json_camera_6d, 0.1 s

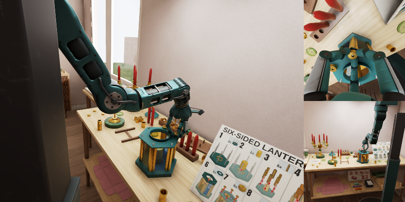R 117 154 737, -10 94 32, -51 22 -83, 18, tips 0 -20 152, 12 7 150, -15 9 152. Base. Camera 544, 9 -94 -33
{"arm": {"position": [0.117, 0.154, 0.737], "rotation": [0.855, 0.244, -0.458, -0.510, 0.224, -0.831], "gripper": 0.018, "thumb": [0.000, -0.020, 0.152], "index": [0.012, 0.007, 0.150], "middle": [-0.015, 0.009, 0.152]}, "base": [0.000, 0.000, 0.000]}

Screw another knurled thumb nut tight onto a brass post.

{"arm": {"position": [0.117, 0.152, 0.740], "rotation": [0.687, 0.297, -0.663, -0.721, 0.163, -0.674], "gripper": 0.002, "thumb": [0.000, 0.005, 0.138], "index": [-0.010, -0.006, 0.134], "middle": [0.012, -0.008, 0.131]}, "base": [0.000, 0.000, 0.000]}
